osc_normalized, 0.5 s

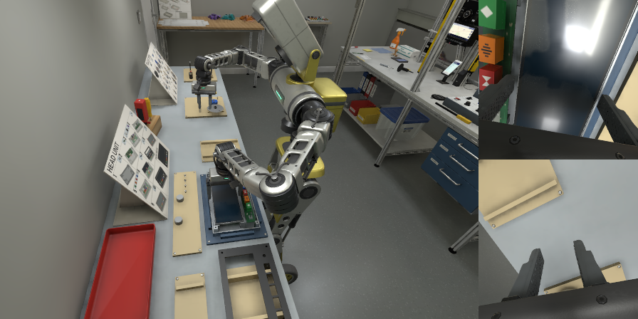R 380 -290 1032, 0 0 -100, 98 -19 0, 40. L 336 189 909, 0 0 -100, 100 2 0, 107. Base. Camera 427 850 1645, -16 -75 -64, -99 16 5

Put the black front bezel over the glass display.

[0.000, 0.000, 0.000, 0.000, 0.000, 0.000, 0.27, 0.001, 0.000, 0.274, 0.000, 0.000, 0.000, -0.94, 0.000, 0.000, 0.000]
